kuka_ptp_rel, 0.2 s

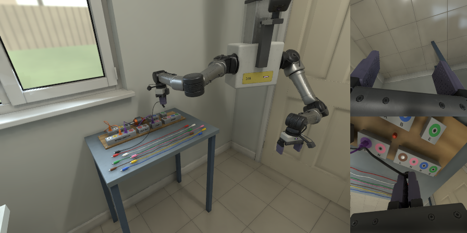R joints 84 37 98 121 -86 -91 -41, 28 -623 956, 2 5 -100, -89 46 1, 5. L joints 40 13 -62 95 41 -102 64, 448 8 765, 0 0 -100, 0 -100 0, 94. Torso joints 314. Base. Camera 1133 -692 1371, -90 12 -43, 15 99 -5

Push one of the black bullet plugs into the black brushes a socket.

R: PTP_REL {A1 -2.33, A2 -2.98, A3 0.41, A4 0.63, A5 5.92, A6 7.24, A7 12.69}
R: GRIP(0.2)
